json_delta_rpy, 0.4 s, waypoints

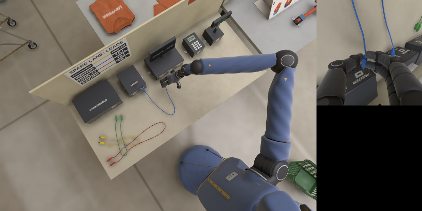R 872 -204 82, 28 44 -85, 32 79 52, 3, tips 0 -27 180, 15 -1 167, -15 0 168. Base. Camera 633 99 1339, 12 -12 -99, -69 -72 1

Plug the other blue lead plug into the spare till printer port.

{"arm": {"position": {"x": -2.4, "y": -25.4, "z": 3.7}, "rotation": {"roll": 24.3, "pitch": -9.2, "yaw": 2.9}, "grip": 0.00, "thumb": {"thumb_x": 0.0, "thumb_y": 13.8, "thumb_z": -4.1}, "index": {"index_x": 0.0, "index_y": -4.2, "index_z": -2.1}, "middle": {"middle_x": 0.0, "middle_y": -14.3, "middle_z": -9.3}}, "base": {"forward": 0.1, "left": 0.0, "turn_left": 0.0}}
